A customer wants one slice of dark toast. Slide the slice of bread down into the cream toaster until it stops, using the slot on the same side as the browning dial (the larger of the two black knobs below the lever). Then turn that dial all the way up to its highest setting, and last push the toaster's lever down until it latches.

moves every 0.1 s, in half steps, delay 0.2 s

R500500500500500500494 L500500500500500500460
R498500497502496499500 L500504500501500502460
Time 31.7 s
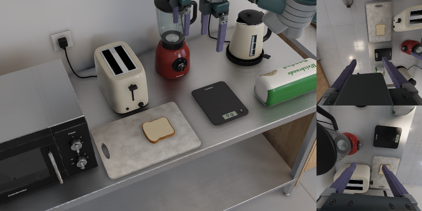C547 R517712549500600500541500409080e561645583 L537671474500600500458500591080e579619438

R493502492504488500500 L499508498505498504460
R488504482508476502500 L498518497509494509460
R480506472513462502500 L497528495512492514462
R473506464515452503500 L499538494517490518500
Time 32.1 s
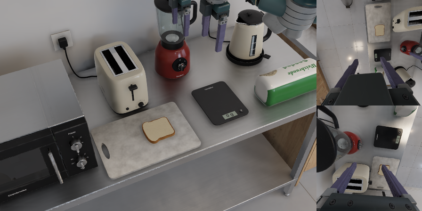C547 R517712548500600502547502412074e560647582 L537672474498600502458497591064e579619437

R470506462517448502500 L498544492521488521500
R469508460517446502500 L497550490524488523500
R469508460517446502500 L497552490525486525500
R469508460518444504500 L497552490526486527500
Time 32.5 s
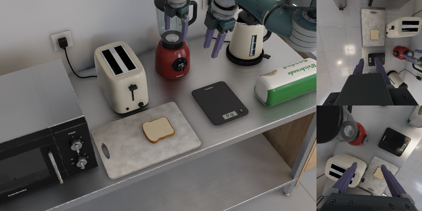C547 R511713541496599512573511433074e555652573 L536680472484598514452480586031e582626425

R468506458518444504500 L497550490525486525500
R468506458518446504500 L497550490525486525500
R468506458518446504500 L497550490526486527500
R468508458517446502500 L499548489525486525500
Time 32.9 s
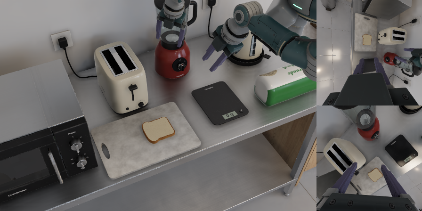C547 R505715532488597522593519468074e549655562 L536690470465589528450457575031e591636412

R467508457517446502500 L498548488525486525500
R467506457517446502500 L496546489526486527500
R468506458517446502500 L496546489526486527500
R467506457517444502500 L498546488526486527500
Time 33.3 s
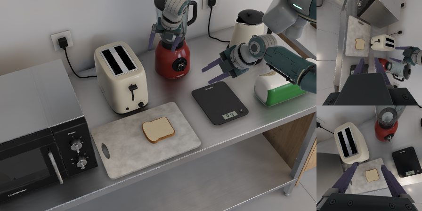C547 R498716524477593527597522508074e546656552 L535700468446575539453435560031e603648404

R467506457518444504500 L498548488525486525500
R468506454516446505500 L498546488524486526500
R468508454515446503500 L498546485524486528500
R468506454517446502500 L500546484524486528500
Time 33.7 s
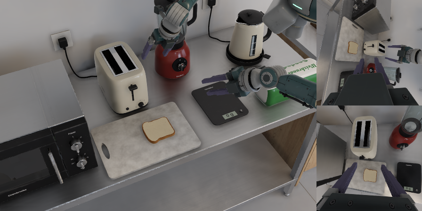C547 R491717515464589528586520547074e544655544 L535710466430556545461418542031e616661404

R469506456517446502500 L500546484525486525500
R468506454517446502500 L500546484525486525500
R468508454517446502500 L500544484525486525500
R469506453515446503500 L501540486523486524500e491526551
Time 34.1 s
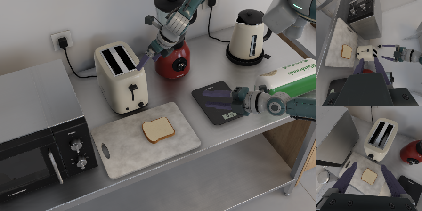C547 R485719505454586522561513578074e543655537 L534720462417534545475406523031e629675413

R470506455515448503500 L500534488518488520500e474518544
R477506463513458502500 L499524489513490516500e470510537
R483504473510470501500 L501518493510494510500e475506530
R490502487505484502500 L500510496506496506500e484504516
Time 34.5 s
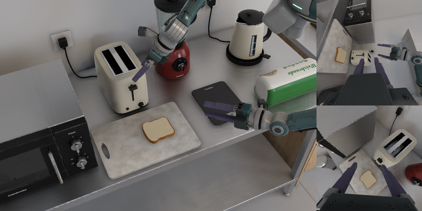C547 R478720496446583514528503596074e544654530 L535728460410514541488401507031e628680423

R497500495501492502500 Le492502507
hold
R500500500
hold
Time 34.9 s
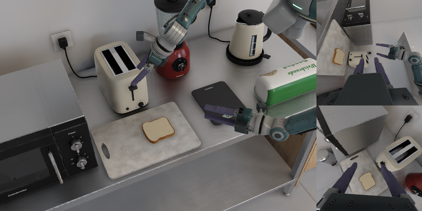C547 R477721493443582510518500598074e544654528 L535729459409508540492400504031e624682427

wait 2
R500504500 L500502500
R500510500e499506498 L500510500e500508500
R500520500e499516498 L500520500e502520499
R500528500e498528501 L500530500e502532499
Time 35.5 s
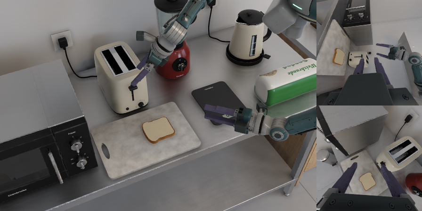C547 R477721493443582510518500598074e544654528 L535729459409509539492400504031e624681427

R500538500e500538500 L500538500e502538499
R500546500e501544497 L500546500e497544502
R500556500e503550494 L500554500e491546509
R500554500e503548494 L500552500e491544509
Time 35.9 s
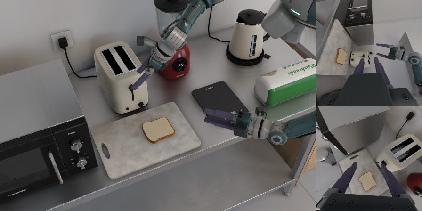C547 R477726493443582510518500598074e544659528 L535735459409509539492400504031e624687428

R500546500e501544497 L500548500e496542505
R500540500e500542500 L499542498e500542500
R501542502e500542500 L500544500e500542500
R501542502e500542500 L500542500e501542497
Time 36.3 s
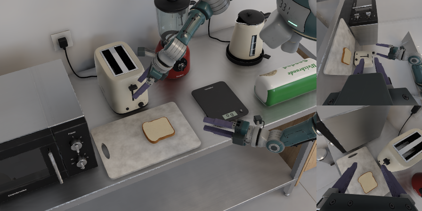C547 R477737493443582510518500598074e544669527 L535746459409509540492400504031e623696429

R500544500e500544500 L500542500e500544500
R500540500e499542498 L499542498e502544499
R500540500e500542500 L500540500e502542499
R500540500e500542500 L500540500e503542496
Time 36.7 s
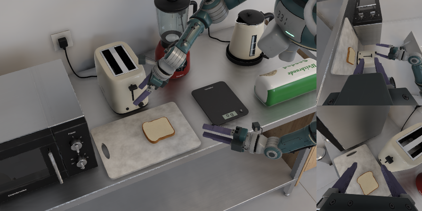C547 R477746493443582510518500598074e544677527 L535755459409509540492400504031e623705429

R500544500e501542497 L500542500e500542500
R500542500e499542498 L500544500e500542500
R500542500e499542498 L500544500e498544501
R500540500e500542500 L500542500e501542497
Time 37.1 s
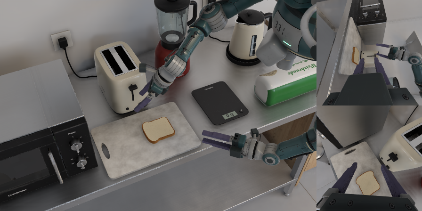C547 R477755493443582510518500598074e544686527 L535763459409509540492400504031e623714429

R500542500e499542498 L500542500e500542500
R500544500e501544497 L500544500e500542500
R500544500e501542497 L500542500e500544500
R500542500e500542500 L500542500e502542499
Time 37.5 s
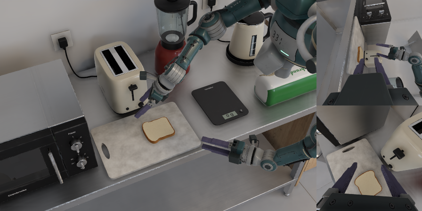C547 R477763493443582510518500598074e544695527 L535772459409509539492400504031e623722429

R500540500e500542500 L500542500e502542499
R500540500e500542500 L500542500e501542497
R500542500e500542500 L500542500e500542500
R500542500e500542500 L500542500e502542499
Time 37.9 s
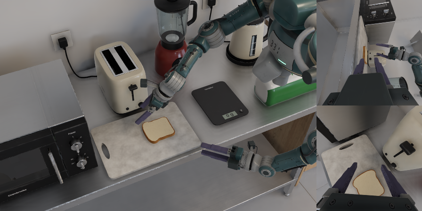C547 R477772493443582510518500598074e544704527 L535781459409509540492400504031e623731429

R500538500e498540501 L500538500e504542495
R500532500e497538506 L500532500e511542487
R500522500e497530506 L500522500e512532489
R500512500e499516503 L500512500e506516494
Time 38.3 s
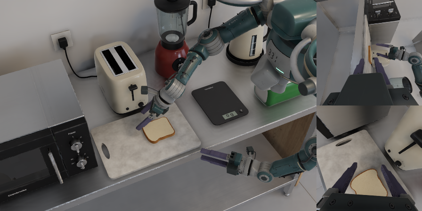C547 R477781493443582510518500598074e544712527 L535789459409509540492400504031e623740429

hold
hold
hold
R503512501 L499500503
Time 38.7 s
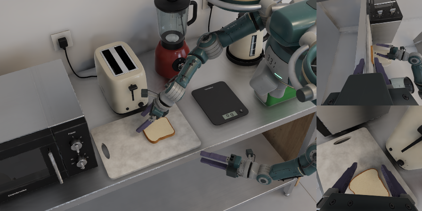C547 R477783493443582510518500598074e544716528 L535792459409509539492400504031e625744427

R504522500 L497500506
R507536496501502497500 L493502513
R514542492502502495500 L492502518
R530536481497500486500 L493502520e486500508
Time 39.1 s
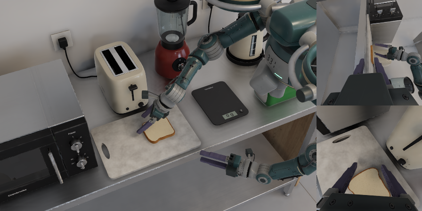C547 R477786493444582510518500598074e544717527 L534792460409509540492400504031e624744428

R548522471495500478500 L493502520
R561510462495500471500 L493502516
R568506458493500467500 L496502509
R570504457492500465500
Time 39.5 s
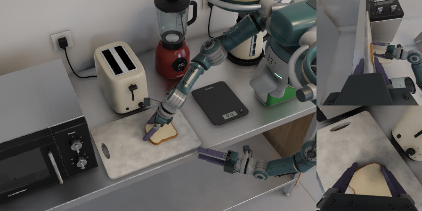C547 R484793489453588509519500598074e547719522 L533792464409508540492400504031e622744430

R571504458494500464500
R572502457494500464500
R571502456494500464500
R568502458494500469500
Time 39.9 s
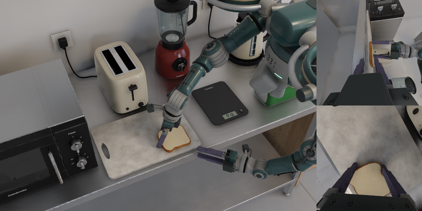C547 R499793480476597505519500598074e547717518 L532792465409509539492400504031e621744431

R566500459493498472500
R555500467496500481500 L500500500
R544500473499500489500 L500500500500500500479
R532500480
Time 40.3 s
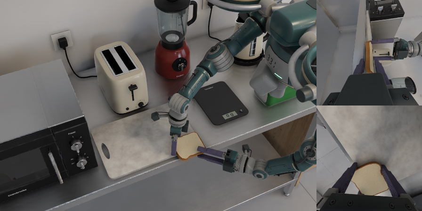C547 R513793471497600500518500598074e550715509 L532792464409509539492400504031e621744431

R521500488
R503494496
R488484502
R476468511
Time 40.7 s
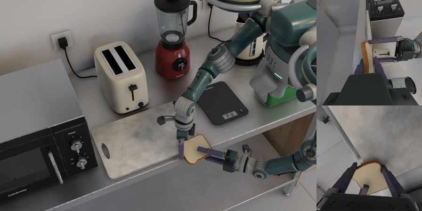C547 R518793468500600500518500598074e552717509 L532792464409509539492400504023e621744431

R475454521
R479440537
R488432548
R495438549
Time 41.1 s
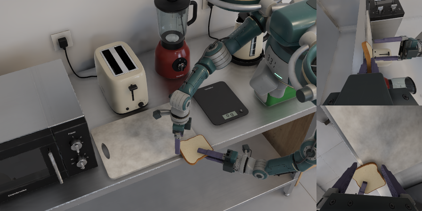C547 R514786471500600500518500598074e549715512 L532792464409509540492400504010e621744431

R497450540e477484554
R500470525
R501488513
R501498502
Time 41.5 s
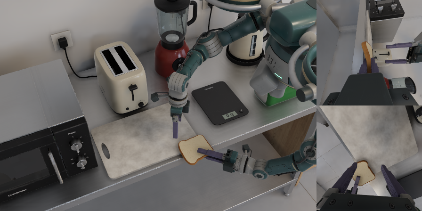C547 R513774479499600500518500598074e543713526 L532792464409509540492400504010e621744431

hold
R500500500500500500466
R502498499500502500500 L500494500
R503496501500504500500 L500488500e502496483
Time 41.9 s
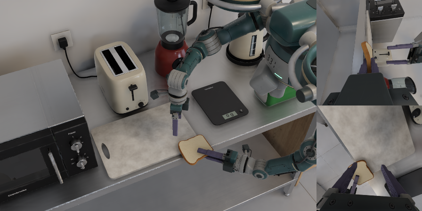C547 R513773480500600500518500598074e542712527 L532792464409509539492400504010e621744431

R503490501500510500500 L500478500495502503500
R505484504503514501500 L498468501490504508500
R507478505504520503500 L499462503482508517500
R510476506504522503500 L500462504472512524500e495490478
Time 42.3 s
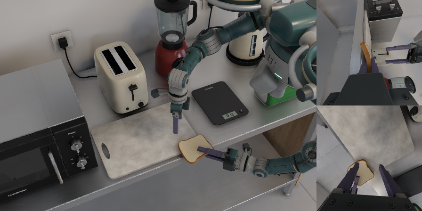C547 R513772480500600500523500597057e542712528 L532789465409508540494400506010e622744428

R511474508504526503500 L498462505466514530500e487486477
R513472507504526503500 L498462505461514533500e487486480
R512472505504526503500 L499464507461514533500e485486481
R512472505503526501500 L500464509461516533500e482482480
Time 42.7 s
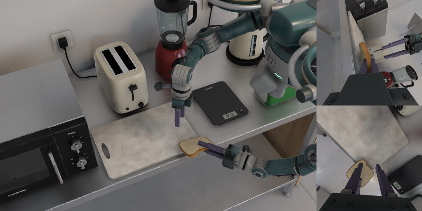C547 R515767482498600503539498592040e541711529 L532781465411501546512404525010e622742423

R510472506503528501500 L499464507461516533500e480480477
R511470508504528503500e492482507 L499464507461516533500e480480477
R511470508504526503500e490476508 L499468507462516535500e479478479
R511472508504526503500e491474505 L500472509462516535500e477478483
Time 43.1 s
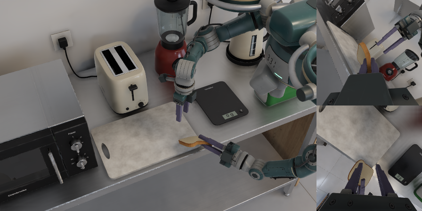C547 R518761483497600506556497583040e541710530 L532774467417496556537420548010e619738419

R513474507504526503500e492474502 L499480510461514533500e473478488
R514474504504524503500e494472501 L497486511461514533500e473478492
R512476498503520501500e495476496 L496490514461516533500e471480498
R513480490503518501500e496480489 L496492514461516533500e472482499
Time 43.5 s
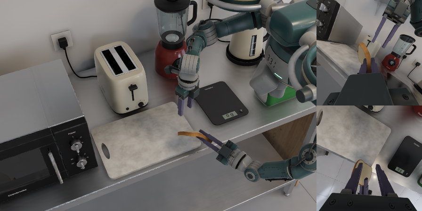C547 R520755484496600509570497571040e539705531 L532769469425494566559447562010e614734415

R515488485503512501500e499484487 L498494513463514532500
R513492482500506500500e500490484 L497496511465512528500
R511496483500504500500e500490484 L497496511471510523500
R507498484e500490488 L497498506481508515500
